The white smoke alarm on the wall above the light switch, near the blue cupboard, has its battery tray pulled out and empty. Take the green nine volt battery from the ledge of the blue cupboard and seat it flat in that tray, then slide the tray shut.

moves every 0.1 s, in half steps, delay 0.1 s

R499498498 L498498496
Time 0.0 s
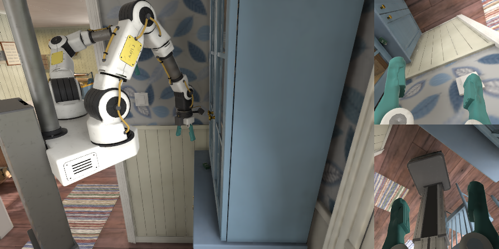C520 R496592454500600500574500432072e464478419 L431529515500600500427500568072e354494504

R495504485499500503500 L503504496502496499500
R488512466496502506500 L510514493505488497500
R482520444494504510500 L520526490510478493500
R479524433492506511500 L528534489513470489500
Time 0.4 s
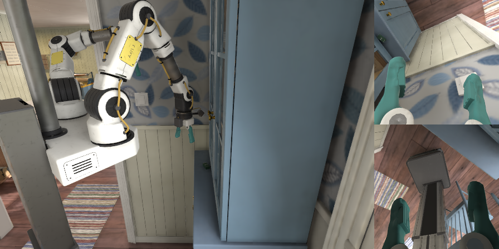C520 R494595449497600498573501432072e465478418 L433532514502600503422499563072e354494503

R477526429493506512500 L532540489514464489500
R477526429493506512500 L534542488514462489500
R477526429491506513500 L534542488514462487500
R477524429491506513500 L532542489511462486500e519476484
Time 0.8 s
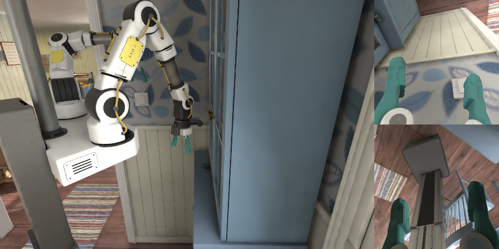C520 R490599437489599494570503429072e468478417 L438539513506599512410500544072e356492502

R474526428491506513500 L529538491509464487500
R474526428491506513500 L525532492506470490500
R477526429491504513500 L524528490506472490500
R477526429491504513500 L527532491506470488500
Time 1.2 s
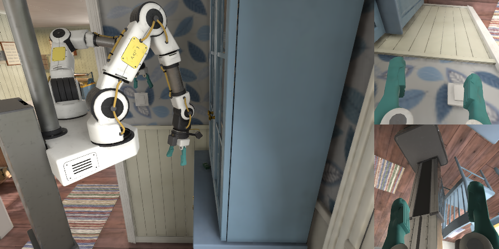C520 R486605423480597488567505426072e473480415 L444547511509598519403505524072e360487499

R477526429493506512500 L530536492505466487500
R475524430492506511500 L531540491502464486500
R475524430490506511500 L535540490501462484500
R475524430491504513500 L535542490501462484500
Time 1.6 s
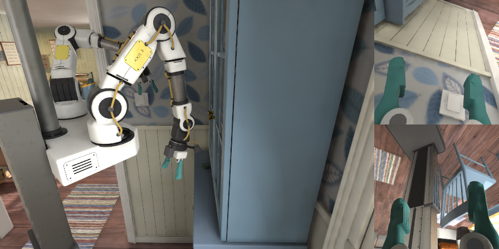C520 R481610410472595484564506423072e479484414 L450554510512596524401513501072e366485498

R478522435492504511500 L536542492500462482500
R481518447494504510500 L534542492500462482500
R485512465 L534540492498462481500
R492504484497502504500 L534540492495462480500
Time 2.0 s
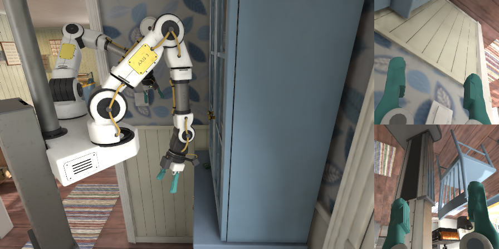C520 R478614398464591481561507421072e486489412 L457563509516595528406523475072e375483497

R496500495 L535538494494462478500
L533538495494462478500
L533538495492464479500
L535538494492466479500
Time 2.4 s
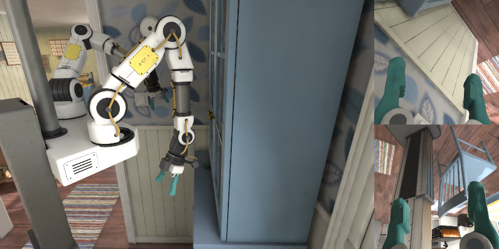C520 R477615397463591480561507421072e487490411 L465571508521593529419533452072e384484498

L535538494491466478500
L535538494490464476500
L533536495489466477500
L534534497489466477500
